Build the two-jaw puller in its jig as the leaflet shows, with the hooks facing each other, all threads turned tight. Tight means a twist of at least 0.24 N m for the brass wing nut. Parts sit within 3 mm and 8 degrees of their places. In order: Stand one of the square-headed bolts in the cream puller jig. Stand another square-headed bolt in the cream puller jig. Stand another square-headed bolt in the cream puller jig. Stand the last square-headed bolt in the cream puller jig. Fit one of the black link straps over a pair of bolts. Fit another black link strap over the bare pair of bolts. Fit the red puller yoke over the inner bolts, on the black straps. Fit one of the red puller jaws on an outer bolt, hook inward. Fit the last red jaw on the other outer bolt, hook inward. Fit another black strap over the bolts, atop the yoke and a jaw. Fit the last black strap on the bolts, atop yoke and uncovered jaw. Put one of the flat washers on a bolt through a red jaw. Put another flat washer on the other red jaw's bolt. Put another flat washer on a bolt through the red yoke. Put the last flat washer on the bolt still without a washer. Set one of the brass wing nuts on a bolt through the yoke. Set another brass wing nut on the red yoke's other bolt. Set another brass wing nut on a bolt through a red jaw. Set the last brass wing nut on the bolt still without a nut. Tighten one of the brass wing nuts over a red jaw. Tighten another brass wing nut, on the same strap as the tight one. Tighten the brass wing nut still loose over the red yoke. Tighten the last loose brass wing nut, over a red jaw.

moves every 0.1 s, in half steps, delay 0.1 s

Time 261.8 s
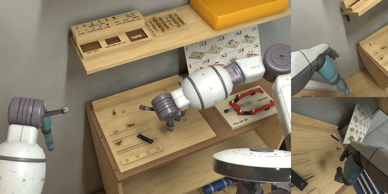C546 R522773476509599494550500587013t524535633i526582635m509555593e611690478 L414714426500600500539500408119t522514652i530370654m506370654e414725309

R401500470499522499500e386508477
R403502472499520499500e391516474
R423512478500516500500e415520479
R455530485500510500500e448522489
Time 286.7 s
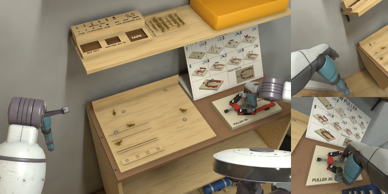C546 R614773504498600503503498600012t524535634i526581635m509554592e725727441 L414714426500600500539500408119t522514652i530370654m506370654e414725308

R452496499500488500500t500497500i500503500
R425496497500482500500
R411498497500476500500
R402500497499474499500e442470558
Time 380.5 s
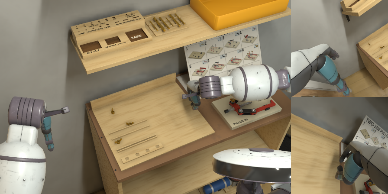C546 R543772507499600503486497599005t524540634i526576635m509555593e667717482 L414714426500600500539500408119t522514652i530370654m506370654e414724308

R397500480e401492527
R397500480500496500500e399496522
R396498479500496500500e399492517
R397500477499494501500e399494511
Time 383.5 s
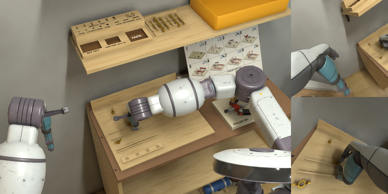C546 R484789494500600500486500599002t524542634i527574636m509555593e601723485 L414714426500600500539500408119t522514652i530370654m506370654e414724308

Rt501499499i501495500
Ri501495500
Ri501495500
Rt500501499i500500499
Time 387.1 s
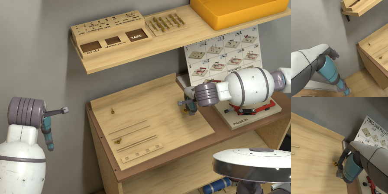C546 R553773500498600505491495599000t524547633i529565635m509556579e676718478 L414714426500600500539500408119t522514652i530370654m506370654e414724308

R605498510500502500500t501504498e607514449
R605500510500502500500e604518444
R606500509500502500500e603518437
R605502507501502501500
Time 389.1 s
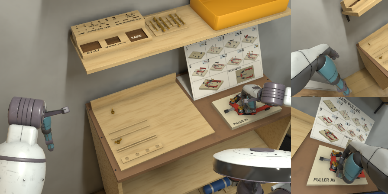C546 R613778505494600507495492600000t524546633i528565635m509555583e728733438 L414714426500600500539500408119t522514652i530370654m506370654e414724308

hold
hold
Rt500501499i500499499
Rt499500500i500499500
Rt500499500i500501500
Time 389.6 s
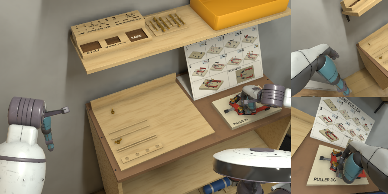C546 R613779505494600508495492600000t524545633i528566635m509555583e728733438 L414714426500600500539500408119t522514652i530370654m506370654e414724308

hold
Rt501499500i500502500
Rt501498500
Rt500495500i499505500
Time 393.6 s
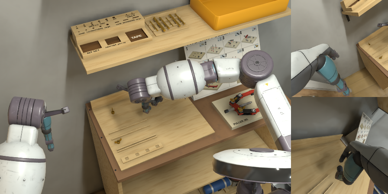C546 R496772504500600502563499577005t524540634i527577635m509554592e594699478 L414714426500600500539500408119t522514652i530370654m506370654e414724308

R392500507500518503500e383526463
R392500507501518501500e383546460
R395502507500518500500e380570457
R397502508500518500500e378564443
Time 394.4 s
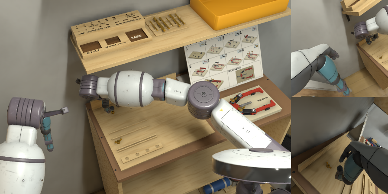C546 R463777505500600499578500563005t524540634i527577635m509554592e552718459 L413714426500600500539500408119t522514652i530370654m506370654e414724308

hold
R501500501
hold
R496510504500498500500
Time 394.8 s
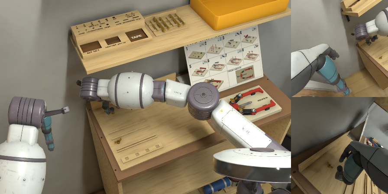C546 R463778506500600500578500563005t524540634i527577635m509554592e552718459 L414714426500600500539500408119t522514652i530370654m506370654e414724308

R490526513500492500500e494526500
R487540515500490500500e492536500
R490544513e496532499
R494536506503496500500e496524501
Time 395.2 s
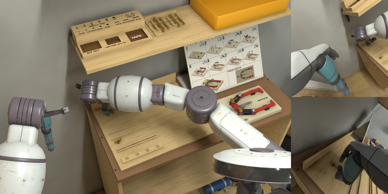C546 R461785508500600499575501567005t524540634i527577635m509554592e550724459 L414714426500600500539500408119t522514652i530370654m506370654e414724308

R497528500e500520503
R499516499e501508501
R500508500
hold
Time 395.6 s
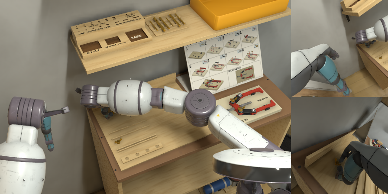C546 R461789509500600501574500568005t524540634i527577635m509554592e550727459 L414714426500600500539500408119t522514652i530370654m506370654e414724308

hold
hold
Rt500503500i500497500
Rt500505500i500495500
hold
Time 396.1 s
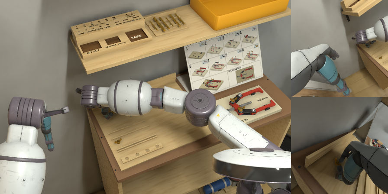C546 R461789508500600501574500568002t524542634i527574635m509554592e550727459 L414714426500600500539500408119t522514652i530370654m506370654e414724308

Rt500504500i501495500
Rt500503500i501495500
Rt500503500i501495500
Rt500504500i500495500
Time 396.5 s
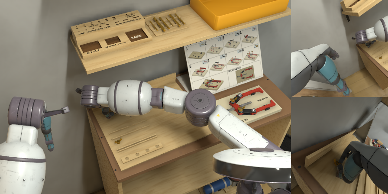C546 R461789509500600501574500568000t524546634i528569636m509554592e550727459 L414714426500600500539500408119t522514652i530370654m506370654e414724308

Rt500500499i500499499
Rt500502498i500498498m500500499
Rt501504497i501496497m500500496
R500498500t501505497
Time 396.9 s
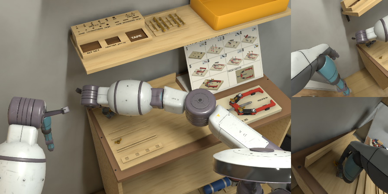C546 R461789508500600501574500568000t524547633i528567635m509554592e550727459 L414714426500600500539500408119t522514652i530370654m506370654e414724308

R500492500m500500496
R500484500t501505498i501496498m500500496
R500478500m500500496
R500474500m500500496
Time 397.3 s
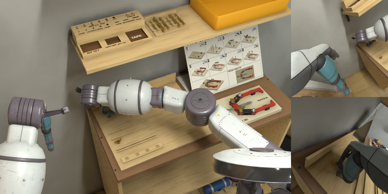C546 R461787508500600501574500568000t524548633i528567635m509554586e550725459 L414714426500600500539500408119t522514652i530370654m506370654e414724308

R500472500
R500476500m500500496
R500488500
Rm500500496
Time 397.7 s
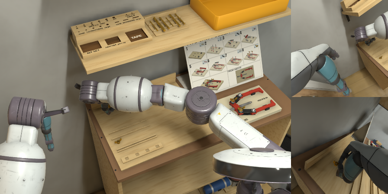C546 R461781508500600501574500568000t524548633i528567635m509554581e550723459 L414714426500600500539500408119t522514652i530370654m506370654e414724308

R500500500
Rm500501498
R503486500
R506462500
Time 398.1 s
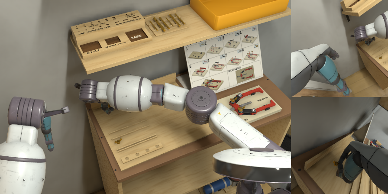C546 R461780508500600501574500568000t524548633i528567635m509555579e551723459 L414714426500600500539500408119t522514652i530370654m506370654e414724308

R527452505500496500500
R565466510500490500500e584462558
R599486516500486500500e622460577
R610496519500482500500e629448567 Le499502504
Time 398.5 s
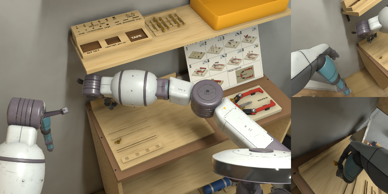C546 R470773509500600502570499571000t524548633i528567635m509555578e566715469 L413714426500600500539500408119t522514652i530370654m506370654e414724308

R611498517499482499500e625450554
R609498514499484499500e622462546
R607502513499484499500
R609498514499482499500
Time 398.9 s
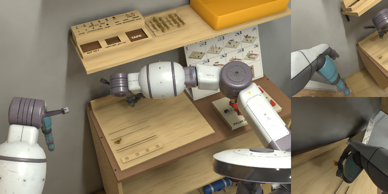C546 R496773513500600503559498581000t524548633i528567635m509555578e593707480 L414714426500600500539500408119t522514652i530370654m506370654e414725308

R611502517499482499500e624486527
R610500516500484500500e624484519
R609500514500484500500e624492513
R609502514499482499500e624498508
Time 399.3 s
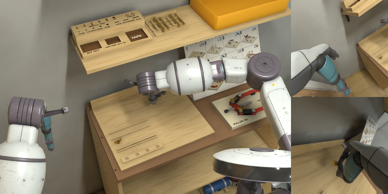C546 R520773517500600504548497588000t524548633i528567635m509555578e620704485 L414714426500600500539500408119t522514652i530370654m506370654e414724308

R607500516500482497500e622494499
R607498516501484499500e619498493
R609500514500484500500e625506488
R607498516500484500500
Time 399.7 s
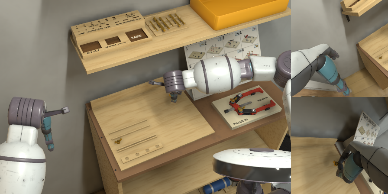C546 R540773520500600505537495593000t524548633i528567635m509555578e647704483 L414714426500600500539500408119t522514652i530370654m506370654e414724308

R609502514499482499500
R609502514499482499500
R609500514500484500500
R609500514503484500500
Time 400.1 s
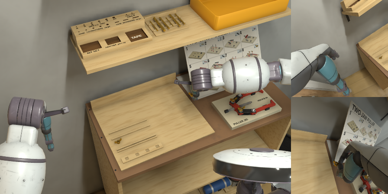C546 R567773523500600505523495597000t524548633i528567635m509555578e674709477 L414714426500600500539500408119t522514652i530370654m506370654e414725308

R609500514501484499500e618522447
R607500516500482500500e610524441
R606498514500482500500e611530434
R609500514500484500500e609536428
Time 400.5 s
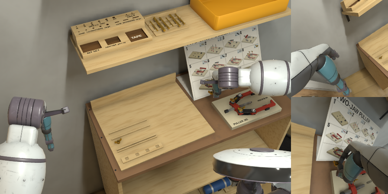C546 R590773527500600506510494599000t524548633i528567635m509555578e699715465 L414714426500600500539500408119t522514652i530370654m506370654e414724308

R609502514501484501500e597538425
R607500516503484500500e592540422
R593504513501486499500e573534432
R566514508500490500500
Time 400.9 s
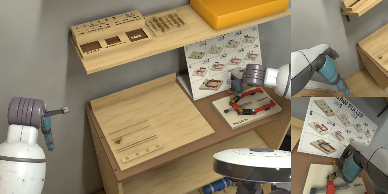C546 R612774530499600507498493600000t524548633i528567635m509555578e718723449 L414714426500600500539500408119t522514652i530370654m506370654e414724308

R537518503500494500500
R514510503
hold
hold
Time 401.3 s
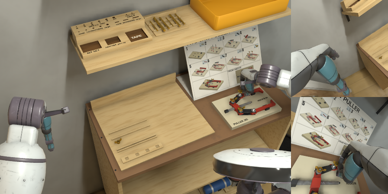C546 R617776531499600507495493600000t524548633i528567635m509555578e722726445 L414714426500600500539500408119t522514652i530370654m506370654e414724308

hold
R501510499
R500518497
R499520499
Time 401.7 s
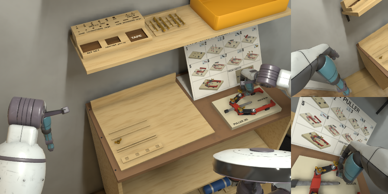C546 R617777530499600507496493600000t524548633i528567635m509555578e722726445 L414714426500600500539500408119t522514652i530370654m506370654e414724308

R499514499
R500508500
R500502500501498499500
hold
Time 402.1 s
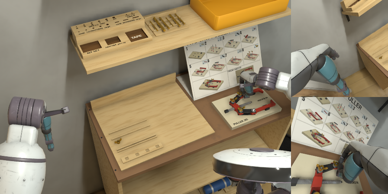C546 R617780530499600507495493600000t524548633i528567635m509555578e722727445 L414714426500600500539500408119t522514652i530370654m506370654e414724308

R500500500500500500500
Rt501503499
Rt500501500i500499500
Rt500499500i500501500
hold
Rt500499500i500501500
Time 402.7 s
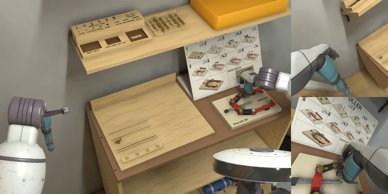C546 R617780530499600508495492600000t524546633i528569635m509555578e722727445 L414714426500600500539500408119t522514652i530370654m506370654e414724308

Rt500499500i500501500
Rt500497500i499503500
Rt500493500i499508500m500499504
Rm500500507
Rt500497500m500500507
Rm500500508
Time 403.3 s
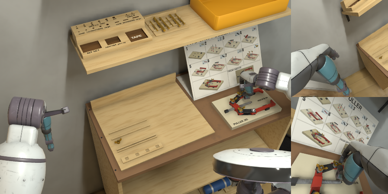C546 R617780530499600508495492600005t524540633i527576635m509555585e722727445 L414714426500600500539500408119t522514652i530370654m506370654e414724308

Rm500500507
Rm499499506
R500490500
R500480500
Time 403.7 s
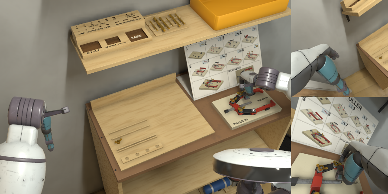C546 R617779530499600508495492600004t524540633i527577635m508554592e722727445 L414714426500600500539500408119t522514652i530370654m506370654e414724308

R500472500
R500470500
R500480500
hold
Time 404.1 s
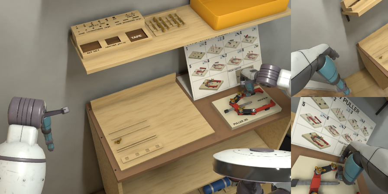C546 R617773530499600508495492600004t524541633i527577635m508554592e722726445 L414714426500600500539500408119t522514652i530370654m506370654e414724308

R500500500
hold
R496500499
R476496490e489484511
R454494481
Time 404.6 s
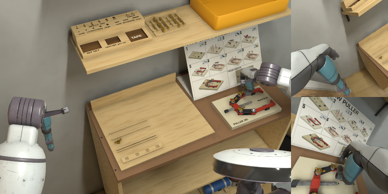C546 R614773529499600508495492600004t524541633i527577635m508554592e721724446 L414714426500600500539500408119t522514652i530370654m506370654e414724308

R428494472
R411498463497500500500
R403500460497498500500e441472554
R403502460e431466555
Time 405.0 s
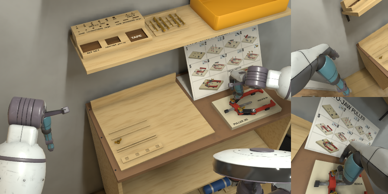C546 R595772521499600507494493600004t524541633i527577635m508554592e710719456 L414714426500600500539500408119t522514652i530370654m506370654e414725308

R404500462e427464554
R404500459497500500500
R404500459
R403500460e414474550
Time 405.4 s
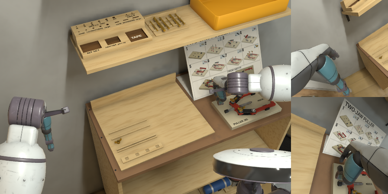C546 R577772513499600506495494600004t524541633i527577635m508554592e694713468 L414714426500600500539500408119t522514652i530370654m506370654e414724308

R403500460499498499500e409472547
R403500460e407472542
R403500460497498500500e406476538
R404498459e405480534
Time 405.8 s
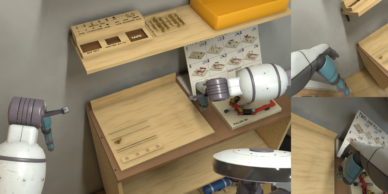C546 R556773504500600505493495600004t524541633i527577635m508554592e673707477 L414714426500600500539500408119t522514652i530370654m506370654e414725309

R406498460e401482530
R403500460e401486527
R403500460499498501500e396484520
R404500459e401486515
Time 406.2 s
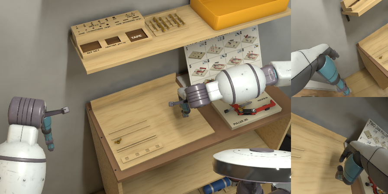C546 R535772496500600504493496600004t524541633i527577635m508554592e651703483 L414714426500600500539500408119t522514652i530370654m506370654e414725309

R404500459e398494513
R404500459497500500500e395492507
R404500462e397494503
R404498462e397494497
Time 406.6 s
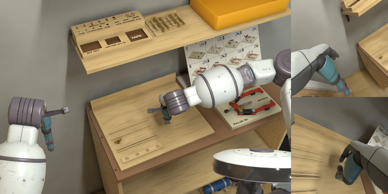C546 R515772487500600502493498600004t524541633i527577635m508554592e628702484 L414714426500600500539500408119t522514652i530370654m506370654e414724309

R404500459500498500500e400500494
R404500459499498501500e400500489
R403500460e401500484
R406500460e403502480
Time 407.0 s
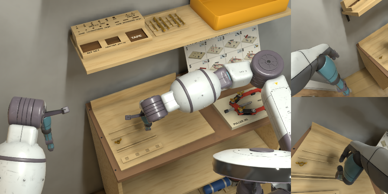C546 R491772477500600501492499600004t524541633i527577635m508554592e606701482 L414714426500600500539500408119t522514652i530370654m506370654e414724309

R407500459500498500500e406506477
R413504462e411506475
R440518475499500501500e439514483
R470532490e469518494
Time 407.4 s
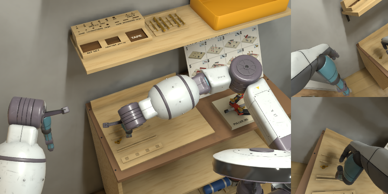C546 R475775470501600500492500600004t524541633i527577635m508554592e588703477 L413714426500600500539500408119t522514652i530370654m506370654e414725309

R493526498
hold
hold
hold
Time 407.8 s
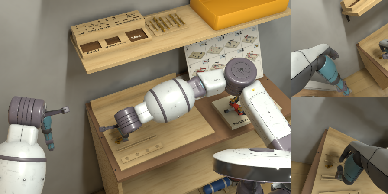C546 R475777470500600500492500600004t524541633i527577635m508554592e586705477 L414714426500600500539500408119t522514652i530370654m506370654e414725309

R493510498500492500500
R487520501500484500500
R484528501500480500500
R484530501501480501500
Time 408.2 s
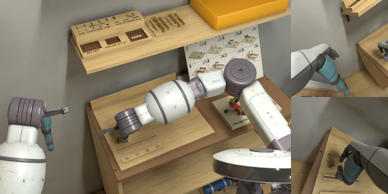C546 R472782470500600500480500598004t524541633i527577635m508554592e586707478 L414714426500600500539500408119t522514652i530370654m506370654e414725308

R489532500500486500500
R494532500
R499526499
R500516500e501504501
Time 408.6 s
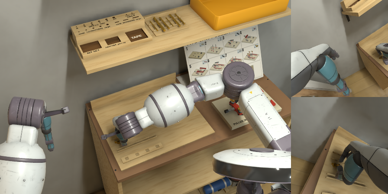C546 R471788470501600500476500597004t524541633i527577635m508554592e586711478 L414714426500600500539500408119t522514652i530370654m506370654e414725309

R500508500e499496499
Re499496499
hold
hold
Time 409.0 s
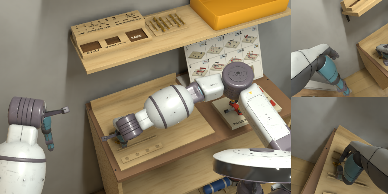C546 R471788470500600500476500597004t524541633i527577635m508554592e586711478 L414714426500600500539500408119t522514652i530370654m506370654e414724308

Rt500501500i499498500
Rt500505500i500495500
hold
Ri500495500
Rt500503500i500495500
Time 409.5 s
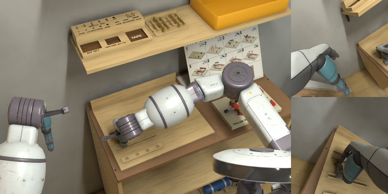C546 R471788470500600500476500597000t524545633i527571636m508554592e586711478 L414714426500600500539500408119t522514652i530370654m506370654e414725308

Rt500503500i500495500
Rt500503500i500495500
Rt501500500
Rt501500499i501498498
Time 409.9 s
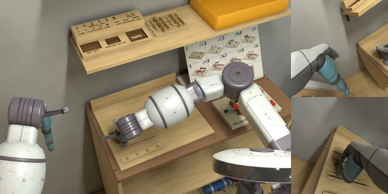C546 R471788470500600500476500597000t524547633i527568636m508554592e586711478 L414714426500600500539500408119t522514652i530370654m506370654e414725308

Rt501503498i501497497m501500497
R500500500t500505497i501496497m501500496
R500494500
R500488500m500500496
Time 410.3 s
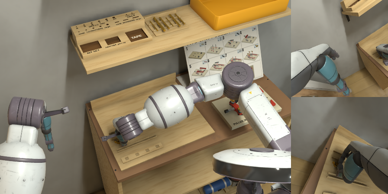C546 R471788470500600500476500597000t524547632i528567635m509554589e586711478 L414714426500600500539500408119t522514652i530370654m506370654e414725308

R500480500m500500496
R500476500i501496498m500500496
R500472500m500500496
R500472500
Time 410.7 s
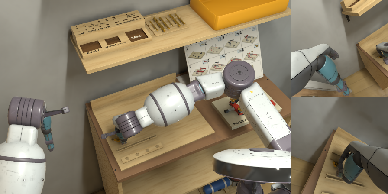C546 R471782470500600500476500597000t524548632i528567635m509554583e586709478 L414714426500600500539500408119t522514652i530370654m506370654e414725308

R500482500m500500496
hold
hold
R504474501m500501498
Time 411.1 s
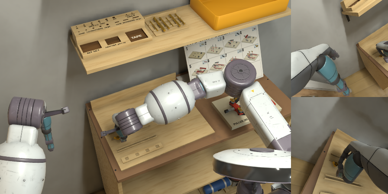C546 R471780470500600500476500597000t524548632i528567635m509554580e587708478 L414714426500600500539500408119t522514652i530370654m506370654e414725308

R515450504e525468500
R554456512501502501500e554468509
R590482518e585482521
R607498524500504500500e600494526
